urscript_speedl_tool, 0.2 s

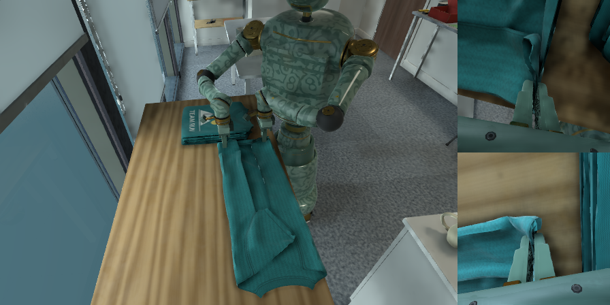R -52 771 896, 1 100 -8, -11 8 99, 4. L 131 771 930, 1 100 -9, -11 9 99, 5. Base. Camera 1617, -3 68 74, 100 4 0

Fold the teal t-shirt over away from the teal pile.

speedl(in_tool([0.000, -0.020, -0.048, -0.05, 0.02, 0.00]), a=5) # right
rq_move(255) # right
speedl(in_tool([-0.006, -0.023, -0.048, -0.08, 0.00, 0.00]), a=5) # left
rq_move(239) # left
set_base([0.000, 0.000, 0.00])
